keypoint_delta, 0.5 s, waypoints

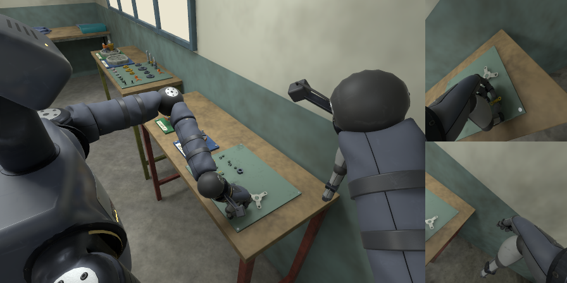R 247 316 303, 0 100 0, 83 0 56, 96, tips 15 -12 123, 21 106 124, 4 106 125, -13 107 122, -28 104 102. L 85 667 491, 0 100 0, -79 0 -61, 7, tips 18 -30 106, 18 -62 107, 7 -43 68, -10 -42 59, -21 -40 54. Base. Camera 672, 0 60 80, 100 0 0

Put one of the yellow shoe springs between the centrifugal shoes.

R500500500 L500494500497499497504499502t500500500i500499500m500500505r500502506l500501504 B500500500
